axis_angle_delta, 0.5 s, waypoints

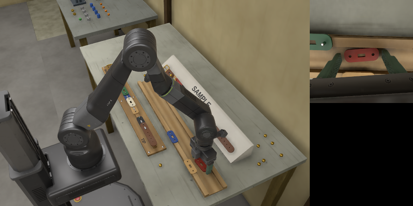R 482 -247 20, 0 0 -100, 9 -100 0, 84. Base. Camera 83 -791 1020, 26 67 -70, 91 -41 -5

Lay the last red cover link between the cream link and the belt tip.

position: 0.0 0.0 -0.1; rotation: 0.53 0.85 -0.03 0.2; gripper: 3.8
base: 0.0 0.0 0.0
